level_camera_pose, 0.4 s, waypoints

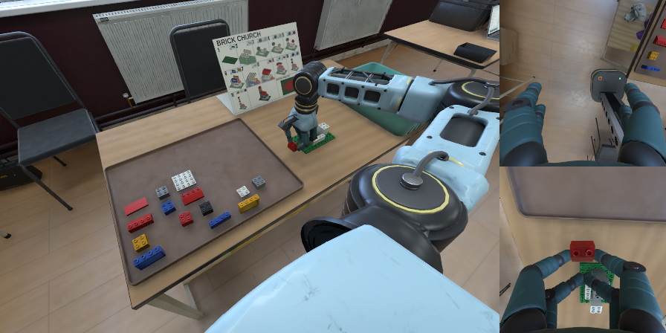R 165 470 502, 7 100 4, -57 0 82, 24, tips 19 -20 130, 19 20 131, -19 6 126, -19 -4 126. L -483 239 -65, 0 100 0, 72 0 70, 112, tips 19 66 131, 19 -66 131, -19 -66 131, -19 66 131. Head -44 50. Camera 554, 0 77 64, 100 0 0
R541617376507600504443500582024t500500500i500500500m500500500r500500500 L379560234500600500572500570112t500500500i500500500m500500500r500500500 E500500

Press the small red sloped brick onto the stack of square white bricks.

R570611404506600505444499583009t500532484i500455468m500470477r500528477
